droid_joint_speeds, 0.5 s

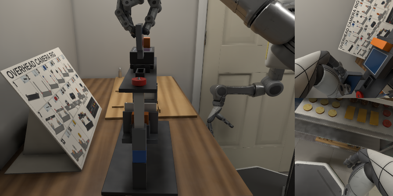R joints 2 14 -33 97 -155 86 -162, 300 -20 556, -62 1 -78, 73 36 -58, 104, tips 9 -10 133, 25 112 135, 7 113 135, -11 113 131. L joints -28 78 61 110 53 -101 3, 300 799 1153, -26 43 -86, -90 -43 6, 7, tips 16 -36 134, 25 -61 136, 6 -59 136, -12 -47 60. Torso joints 671. Base. Camera 7 1220 1177, 51 -79 -33, -84 -54 0

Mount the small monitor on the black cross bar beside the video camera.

[0.00, 0.00, 0.00, 0.00, 0.00, 0.01, 0.00, 0.00, 0.000, 0.000, 0.000, 0.000, 0.000, 0.000, 0.000, 0.000, 0.000, 0.000, 0.000, 0.000, -0.02, -0.05, -0.04, 0.03, -0.03, 0.04, 0.02, 1.00, 0.000, 0.000, 0.000, 0.000, 0.000, 0.000, 0.000, 0.000, 0.000, 0.000, 0.000, 0.000, -0.002, 0.000, 0.000, 0.000]
